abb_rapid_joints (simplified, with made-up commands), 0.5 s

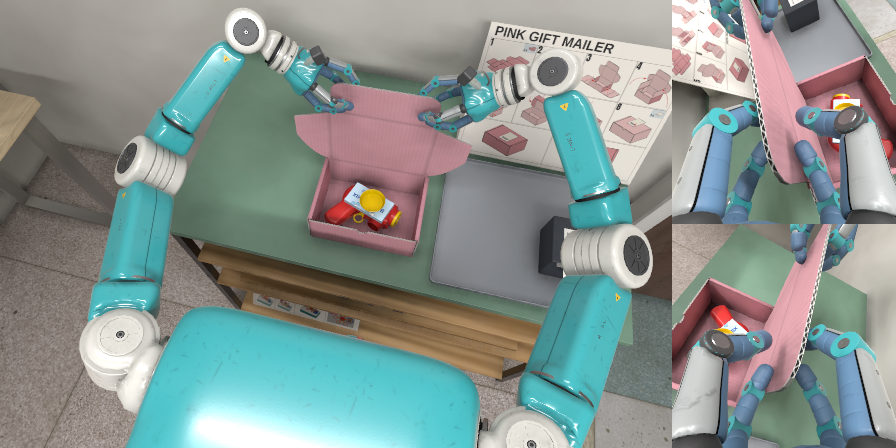R joints 82 39 -38 63 -65 81 -118, 575 -74 1110, -2 82 -57, 94 -17 -29, 30, tips 0 -22 123, 22 0 123, 0 21 123, -21 0 123. L joints 79 38 -32 68 -72 82 -113, 574 75 1105, 2 -82 -58, -93 -23 29, 30, tips 0 22 123, 21 0 123, 0 -21 123, -21 0 123. Torso joints 380. Base. Camera 22 -52 1723, 42 12 -90, 24 -97 -2
T_ROB_R: MoveAbsJ [82.4,39.0,-38.2,63.4,-64.7,81.5,-118.4], v10, fine, tool0;
T_ROB_R: g_MoveTo 29.9;
T_ROB_R: Set_thumb [0.0,-21.9,122.8];
T_ROB_R: Set_index [21.7,0.0,123.2];
T_ROB_R: Set_middle [0.0,21.4,123.1];
T_ROB_R: Set_ring [-21.4,0.0,123.3];
T_ROB_L: MoveAbsJ [78.8,37.8,-32.3,67.9,-71.8,81.9,-112.7], v10, fine, tool0;
T_ROB_L: g_MoveTo 29.8;
T_ROB_L: Set_thumb [0.0,21.8,122.8];
T_ROB_L: Set_index [21.3,0.0,123.1];
T_ROB_L: Set_middle [0.0,-21.3,123.4];
T_ROB_L: Set_ring [-21.5,0.0,123.0];
Set_torso [380.3];
Set_base [0.0,0.0,0.0];

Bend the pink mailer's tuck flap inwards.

T_ROB_R: MoveAbsJ [71.4,47.8,-34.4,92.3,-77.3,64.1,-129.8], v300, fine, tool0;
T_ROB_R: g_MoveTo 30.2;
T_ROB_R: Set_thumb [0.0,-21.6,122.8];
T_ROB_R: Set_index [21.4,0.0,123.3];
T_ROB_R: Set_middle [0.0,21.7,123.2];
T_ROB_R: Set_ring [-21.5,0.0,123.4];
T_ROB_L: MoveAbsJ [68.6,45.1,-29.9,95.0,-84.7,66.9,-123.9], v300, fine, tool0;
T_ROB_L: g_MoveTo 30.1;
T_ROB_L: Set_thumb [0.0,22.1,123.0];
T_ROB_L: Set_index [21.6,0.0,123.2];
T_ROB_L: Set_middle [0.0,-21.7,123.5];
T_ROB_L: Set_ring [-21.8,0.0,123.1];
